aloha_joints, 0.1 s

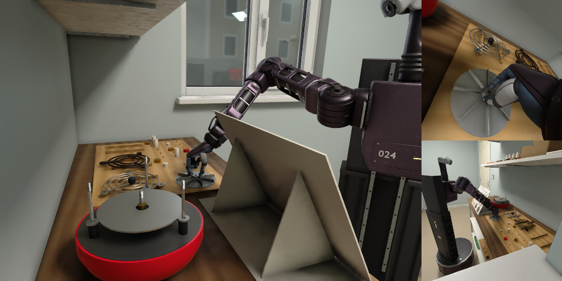R joints 61 134 -105 120 37 -25 94, 153 -560 27, 15 7 -99, 44 -90 0, 7, tips 12 25 105, 13 53 105, 5 37 60, -9 33 54, -18 33 49. Torso joints 634. Base. Camera 892 -107 375, -85 -46 -25, -48 88 2
[1.064, 2.342, -1.841, 2.088, 0.647, -0.437, 1.648, 0.08, 0.012, 0.025, 0.105, 0.013, 0.053, 0.105, 0.005, 0.037, 0.060, -0.009, 0.033, 0.054, -0.018, 0.033, 0.049, 0.634, 0.000, 0.000, 0.000]

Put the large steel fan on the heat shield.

[1.029, 2.355, -1.808, 2.096, 0.675, -0.426, 1.641, 0.00, 0.014, 0.047, 0.098, 0.016, 0.034, 0.098, 0.005, 0.037, 0.057, -0.008, 0.033, 0.052, -0.017, 0.033, 0.047, 0.634, 0.000, 0.000, 0.000]
